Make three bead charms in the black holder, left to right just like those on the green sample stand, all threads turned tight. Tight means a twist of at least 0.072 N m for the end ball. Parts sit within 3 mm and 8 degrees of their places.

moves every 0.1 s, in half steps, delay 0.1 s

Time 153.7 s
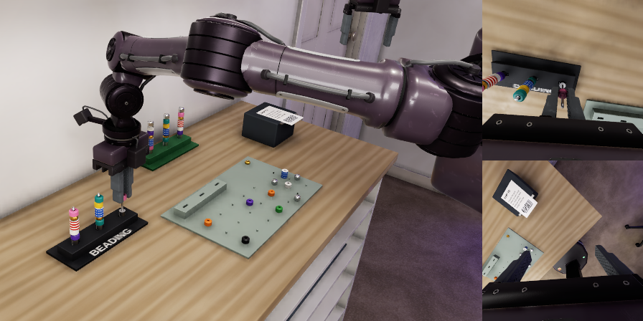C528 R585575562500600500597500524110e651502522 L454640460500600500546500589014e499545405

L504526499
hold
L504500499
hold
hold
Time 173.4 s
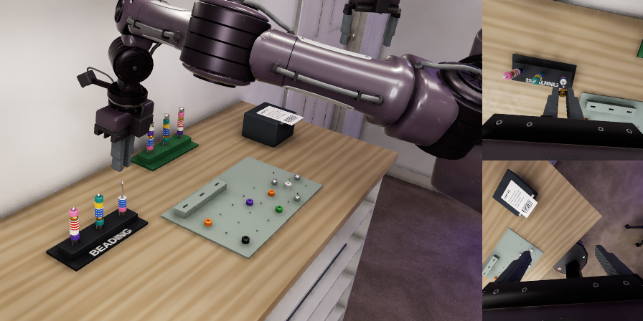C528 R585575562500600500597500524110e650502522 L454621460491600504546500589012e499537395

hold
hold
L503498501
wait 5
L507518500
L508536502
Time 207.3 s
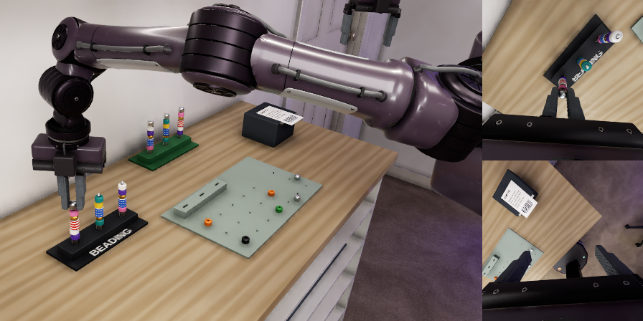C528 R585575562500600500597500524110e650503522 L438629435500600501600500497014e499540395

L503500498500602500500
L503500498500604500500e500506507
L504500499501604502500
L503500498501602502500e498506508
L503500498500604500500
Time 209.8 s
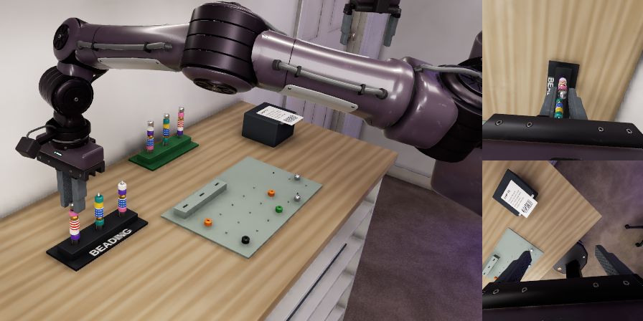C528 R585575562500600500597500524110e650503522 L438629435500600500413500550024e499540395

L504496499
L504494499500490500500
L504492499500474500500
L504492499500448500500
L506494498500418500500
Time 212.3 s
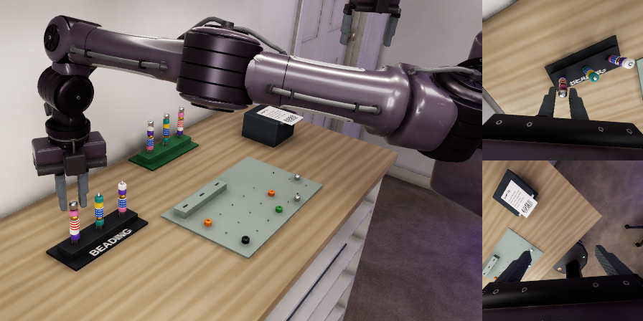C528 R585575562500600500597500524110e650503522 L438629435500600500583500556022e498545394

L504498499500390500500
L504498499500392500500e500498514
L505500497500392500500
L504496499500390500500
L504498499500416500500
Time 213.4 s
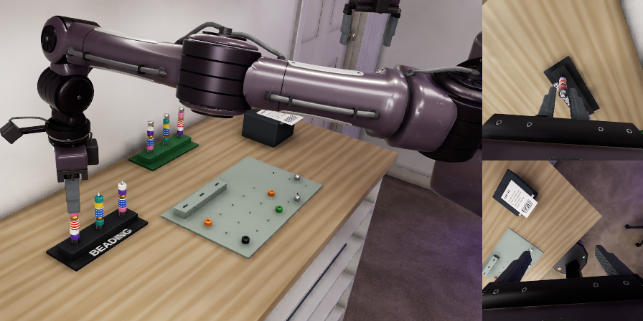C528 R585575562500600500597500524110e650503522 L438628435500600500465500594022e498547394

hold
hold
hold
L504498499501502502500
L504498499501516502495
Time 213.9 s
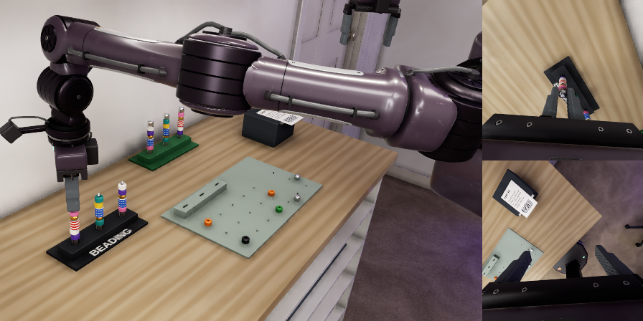C528 R585575562500600500597500524110e650503522 L438628435500600500466500594014e498547394

L504500499500536500500
L504500499500566500500e500492514
L504500499500594500500
L504500499500608500500
L503500498500608500500e502488513
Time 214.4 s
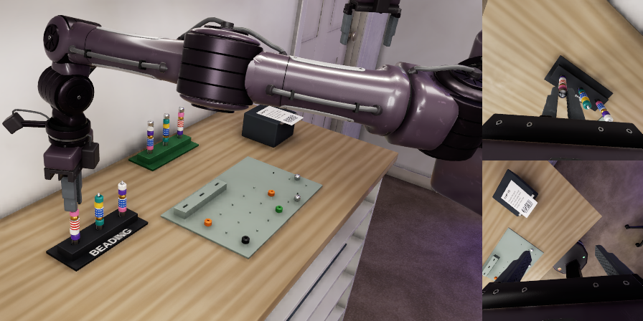C528 R585575562500600500597500524110e650503522 L438628435500600500514500599014e498545394

L503500498500608500500
L504500499500608500500
L504500499500610500500
L503500498501610502500
L503500498501608502500
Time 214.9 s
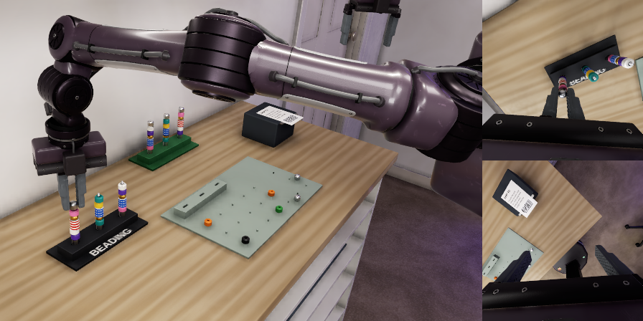C528 R585575562500600500597500524110e650503522 L438628435500600500593499537014e499542395

L503500498498608501500
L504500499498608501500
L504500499500610500500e499504510
L504500499500610500500
L503500498500608500500e499504510
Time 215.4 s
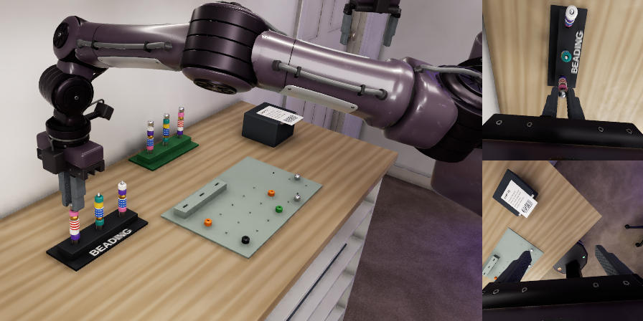C528 R585575562500600500597500524110e650503522 L438629435500600500579500438014e499540395

L503500498500608500500
L503500498500608500500e499504510
L504500499500610500500
L503500498500610500500e500504507
L503498498500608500500
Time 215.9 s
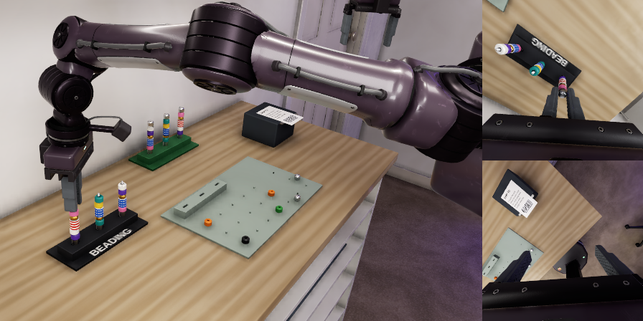C528 R585575562500600500597500524110e650503522 L438629435500600500486500401014e499539396

L503498498502608499500e498508508
L504498499500610500500
L506498498500608500500
L504498499500608500500e499506510
L504498499500608500500
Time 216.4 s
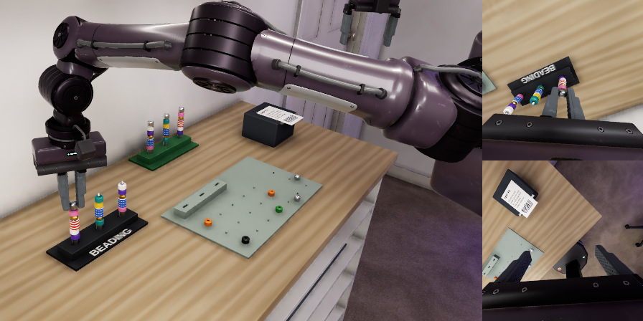C528 R585575562500600500597500524110e650503522 L438629435500600500408500462014e499539395

L503498498500608500500e499502510
L504498499500602500500
L503498498500564500500
L504498499500522500500
hold
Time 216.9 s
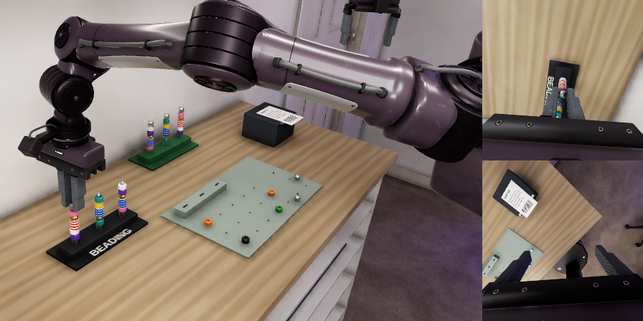C528 R585575562500600500597500524110e650503522 L438629435500600500412500548014e499539395

hold
L503498498500500500510
L503498498500500500508
hold
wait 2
L504498499
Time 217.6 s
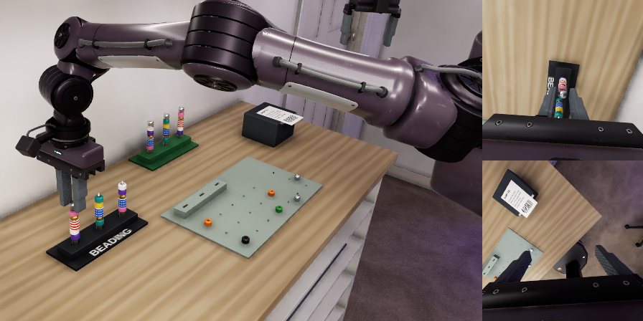C528 R585575562500600500597500524110e650503522 L438629435500600500413500549022e499539395

L504498499500496500500
L504496499500484500500
L504496499500464500500
L504498499500432500500
L504498499500406500500
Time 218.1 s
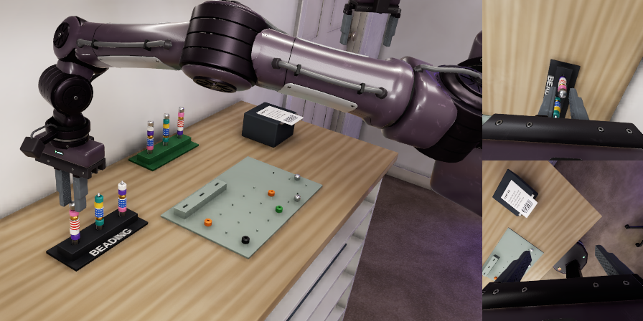C528 R585575562500600500597500524110e650503522 L438629435500600500407500537022e499539396

L504498499500394500500
L506498498500392500500
L506498498498392501500
L503496498498392501500
L504496499500390500500
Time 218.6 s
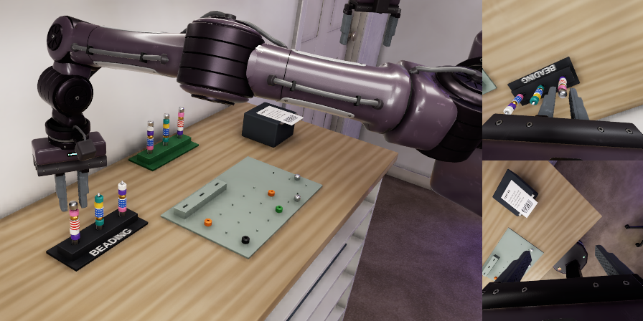C528 R585575562500600500597500524110e650503522 L438629435501600500418500443022e499544395

L504498499501390502500
L504498499500392500500e499504510
L504498499500392500500
L503496501498392501500e501496512
L504498499498390501500
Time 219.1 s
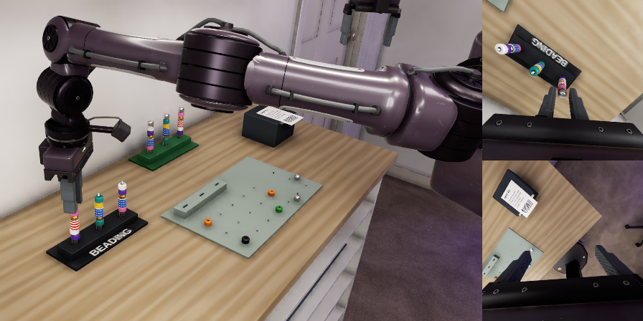C528 R585575562500600500597500524110e650503522 L438629435500600500508500400022e498546394

L503496501500392500500e501498512
L505498497500392500500
L504496499500392500500e499502510
L506498498500390500500
L504498499500390500500e499500510
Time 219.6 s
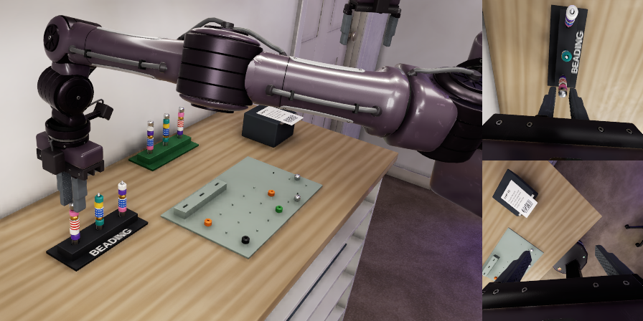C528 R585575562500600500597500524110e650503522 L438629435500600500590500457022e498545394

L504498499500390500500
L504496499500392500500e500498514
L505500497500392500500
L504496499500392500500e499504513
L504498499500390500500e499502513
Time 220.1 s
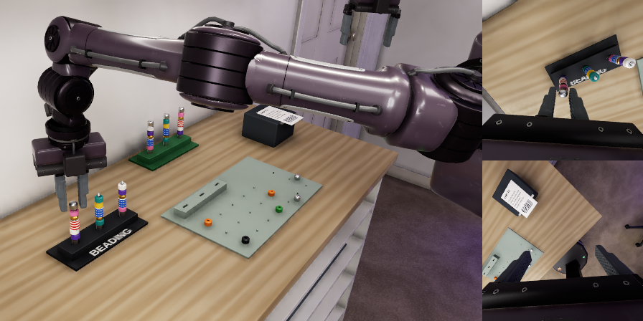C528 R585576562500600500597500524110e650503522 L438629435500600500583500556022e498545393

L504498499500390500500e500496514
L504498499500392500500
L504496499500392500500
L505498497500398500500
L503498498500436500500
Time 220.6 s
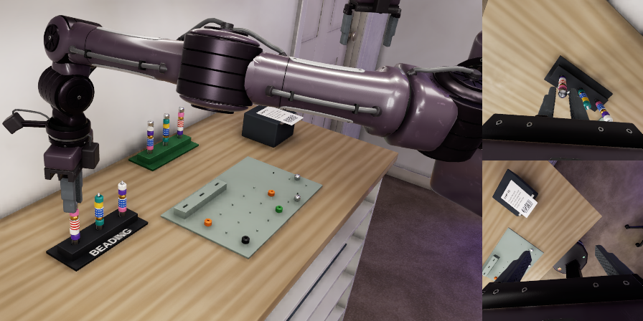C528 R585575562500600500597500524110e650503522 L438629435500600500493500600022e498546394

hold
hold
hold
L504496499500500500487
hold
L504498499
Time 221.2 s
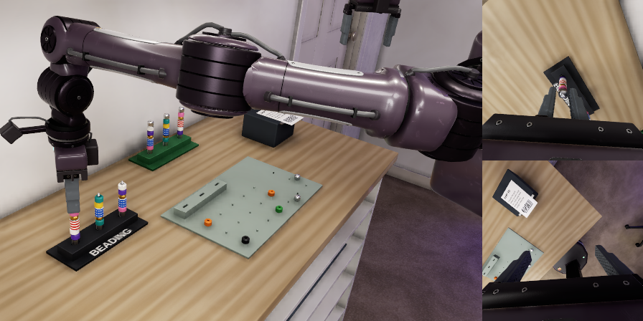C528 R585575562500600500597500524110e650503522 L438629435500600500465500594022e498547394

hold
hold
hold
hold
L504498499500500500495
L504498499500510500500
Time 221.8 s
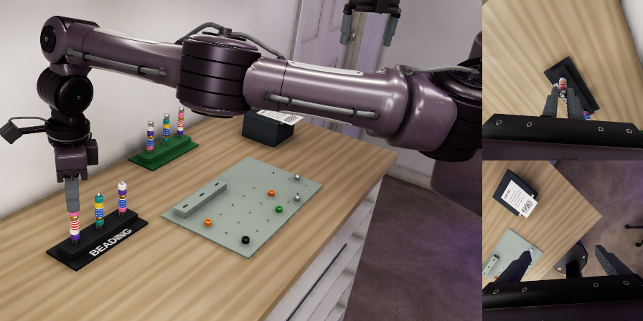C528 R585575562500600500597500524110e650503522 L438629435500600500465500594014e498547394

L506498498501524502500e501492504
L506500498501550502500
L504500499500582500500
L504500499500602500500
L504500499500608500500
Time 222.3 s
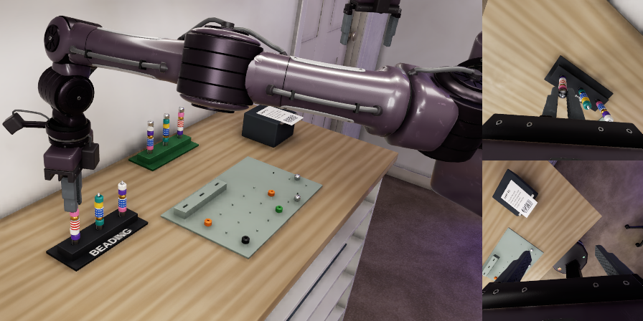C528 R585575562500600500597500524110e650503522 L438629435500600500514500599014e498545394

L504500499500610500500e502486513
L504500499500610500500
L503498498500608500500
L503498498500608500500
L504500499500610500500
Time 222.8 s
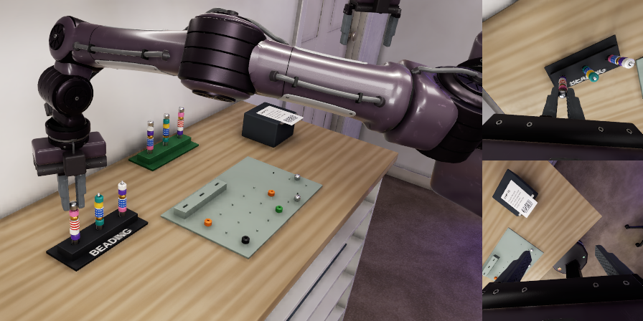C528 R585575562500600500597500524110e650503522 L438629435500600501593499538014e499542394

L504498499499610503500
L504498499501608502500
L503498498500608500500e499502513
L503498498500610500500
L504498499500608500500e499504510
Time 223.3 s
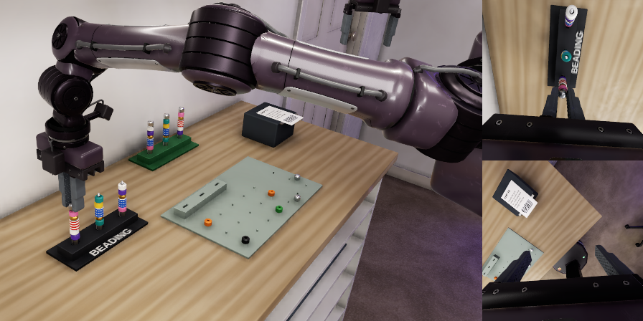C528 R585575562500600500597500524110e650503522 L438629435501600500579500439014e499540395

L504498499501608502500
L504498499500608500500e499506510
L504498499500610500500
L504498499500610500500e499506510
L504498499500608500500
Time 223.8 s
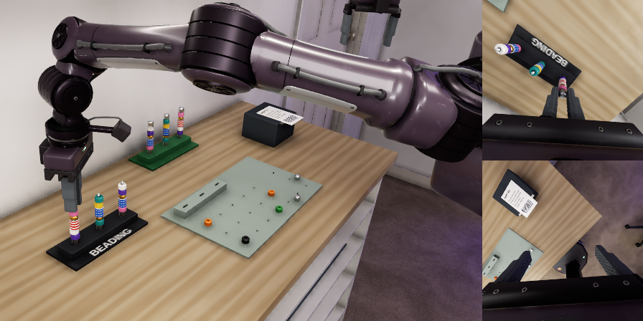C528 R585575562500600500597500524110e650503522 L438629435501600500486500401014e499540395

L503498498500608500500e499504510
L503498498501610502500
L503498498500610500500e499504510
L504498499500608500500
L504498499500608500500e499504510
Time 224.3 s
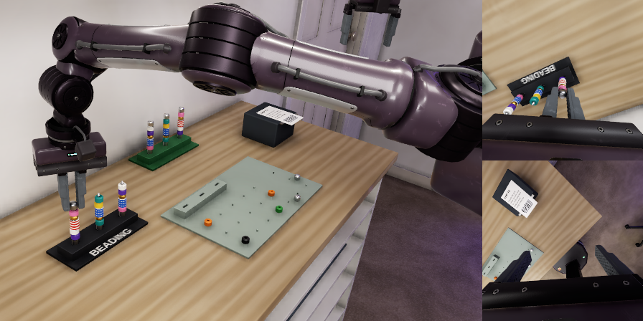C528 R585575562500600500597500524110e650503522 L438629435500600500408500462014e499540395

L504498499500610500500
L504498499500610500500
L504498499500584500500
L504498499500538500500
L504498499500508500500
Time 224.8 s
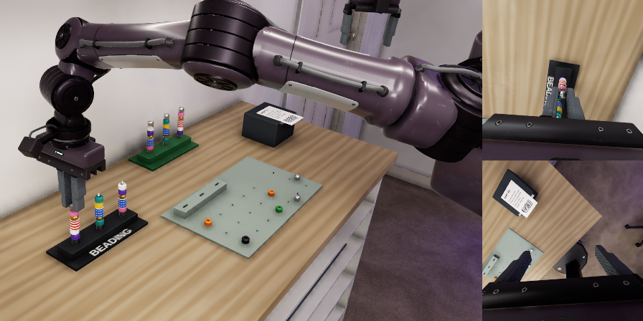C528 R585575562500600500597500524110e650503522 L438629435500600500412500548014e499538395

hold
hold
L503498498500500500510
L503498498500500500508
hold
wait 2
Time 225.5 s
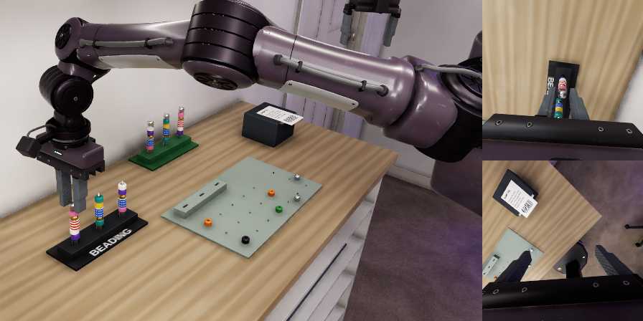C528 R585575562500600500597500524110e650503522 L438629435500600500413500549024e499538395

hold
L504496499500492500500
L504496499500476500500
L504498499500448500500
L504498499500416500500
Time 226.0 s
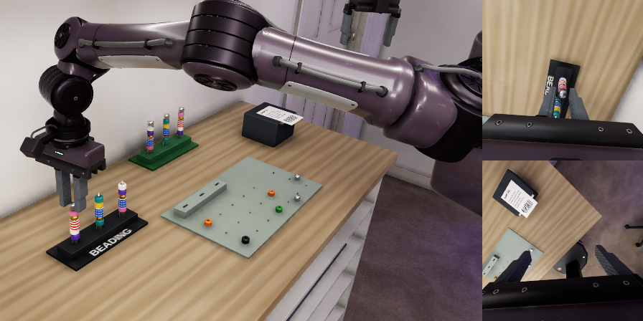C528 R585575562500600500597500524110e650503522 L438629435500600500407500537022e499539396

L503498498500398500500
L506498498500392500500
L506498498500392500500
L504496499500392500500
L504496499498392501500
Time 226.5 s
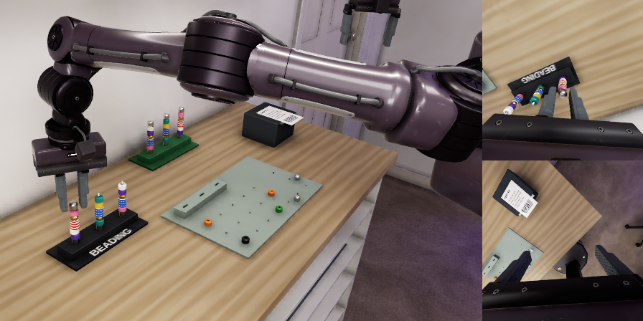C528 R585575562500600500597500524110e650503522 L438629435501600500418501443022e499543394

L504498499498392501500
L504498499500392500500e499506510
L504498499500390500500
L504496499500390500500e499502510
L504498499500392500500
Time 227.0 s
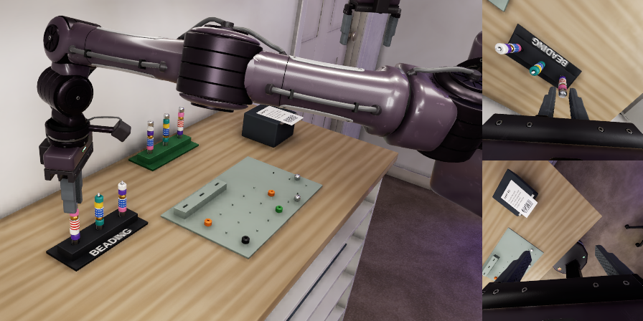C528 R585575562500600500597500524110e650503522 L438629435501600500508500400022e498545394

L504498499498392501500e499504510
L503498498498392501500e501498512
L503496501501390502500
L504498499500390500500e499502510
L505498497500392500500
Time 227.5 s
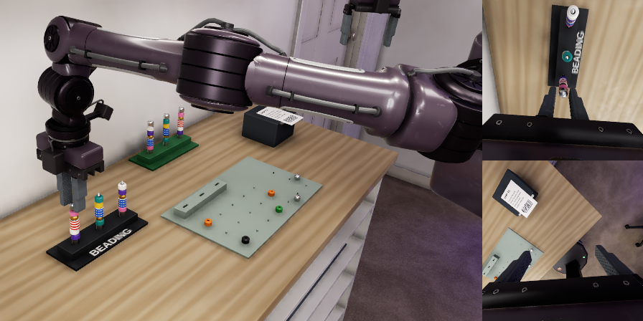C528 R585575562500600500597500524110e650503522 L438629435500600500590500457022e498546393

L504496499500392500500e500498514
L506498498500390500500
L504496499500390500500e499504513
L506498498500392500500
L504498499500392500500e500496514
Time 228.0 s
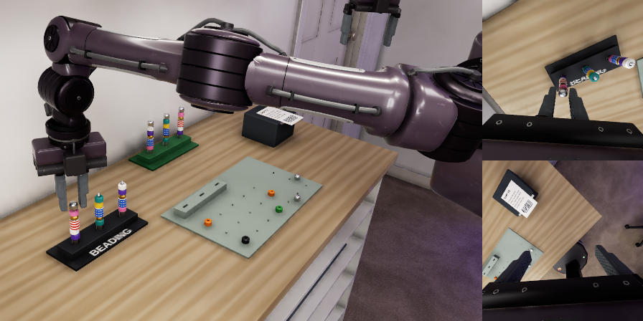C528 R585575562500600500597500524110e650503522 L438629435500600500582500557022e498545393

L503498498500390500500
L503496501500390500500e500500514
L506500498500392500500
L504496499500392500500
L503498498500416500500
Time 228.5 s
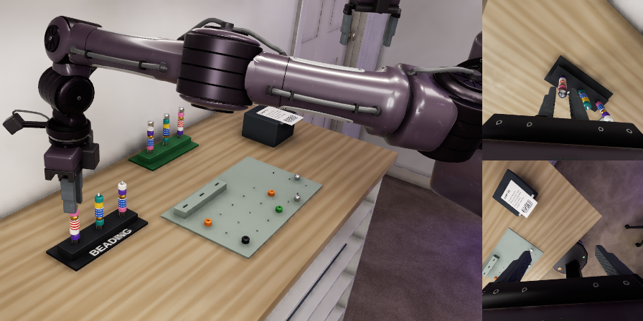C528 R585575562500600500597500524110e650503522 L438629435500600500493500600022e498546394

L504498499500460500500
hold
hold
L504498499500502500487
hold
hold
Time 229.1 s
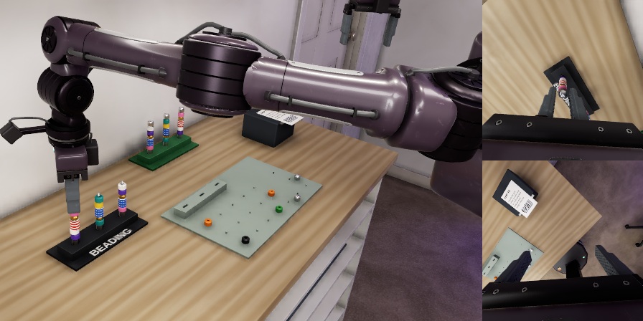C528 R585575562500600500597500524110e650503522 L438629435500600500465500594022e498547394

hold
hold
hold
L504496499501502502500
L504498499501516502495
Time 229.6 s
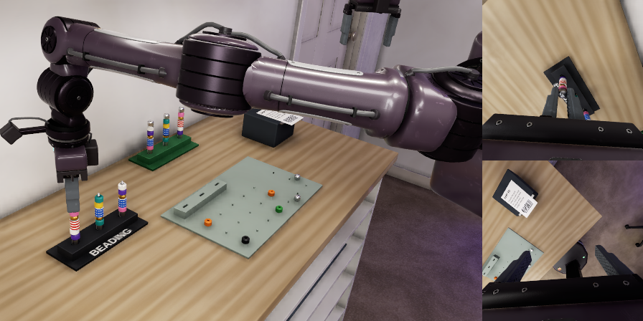C528 R585575562500600500597500524110e650503522 L438629435500600500466500594014e498547394

L504498499500536500500
L504498499500568500500e501490512
L504498499500594500500
L504498499500606500500
L506498498500608500500
